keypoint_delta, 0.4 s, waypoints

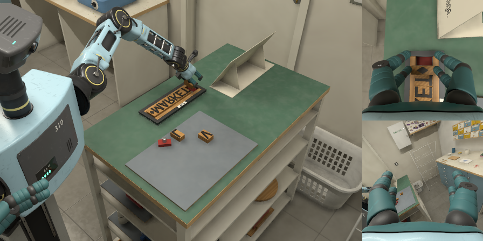R -192 481 305, 89 10 45, 39 34 -85, 112, tips 19 -66 131, 19 66 131, -19 66 131, -19 -66 131. L 44 961 1380, 31 81 49, 73 12 -67, 44, tips 18 30 131, 19 -30 131, -19 -31 131, -19 31 131. Base. Camera 1032, 0 66 75, 100 0 0

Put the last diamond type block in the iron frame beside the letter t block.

R500500500500500500500500500 L501518502504502493498502501t500500500i500500500m500508499r500492499 B500500500
